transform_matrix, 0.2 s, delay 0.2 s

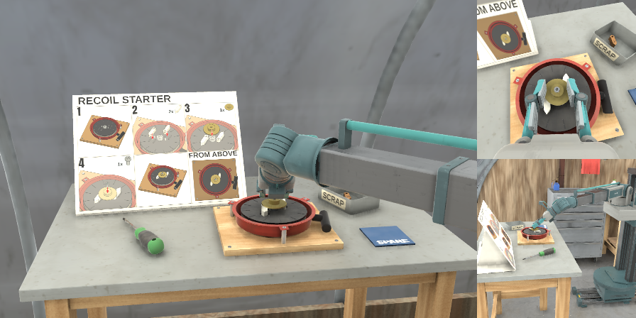R 856 471 954, 77 -14 -62, -19 -98 0, 38. Camera -147 705 1341, 95 -14 -29, -15 -99 1
matrix: 0.612 -0.185 0.769 0.856 -0.116 -0.983 -0.145 0.471 0.782 0.000 -0.623 0.954; gripper: 0.038

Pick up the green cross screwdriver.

matrix: 0.547 0.007 0.837 0.837 -0.015 -1.000 0.017 0.554 0.837 -0.022 -0.547 0.976; gripper: 0.043
